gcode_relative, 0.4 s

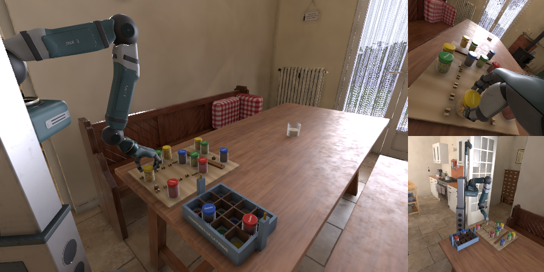R 288 -278 819, 18 7 -98, 35 -94 0, 43, tips 15 18 124, 24 75 126, 6 75 125. Base. Camera -525 -482 1303, 92 -6 -39, -7 -100 -2

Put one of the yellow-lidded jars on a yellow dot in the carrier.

G91 G1 X0.0 Y0.0 Z0.0 A0.0 B0.0 C0.0 S25.4
M100 (thumb) 1.0 10.7 -2.0
M100 (index) -0.8 -3.0 -1.0
M100 (middle) 0.0 -3.5 -1.8
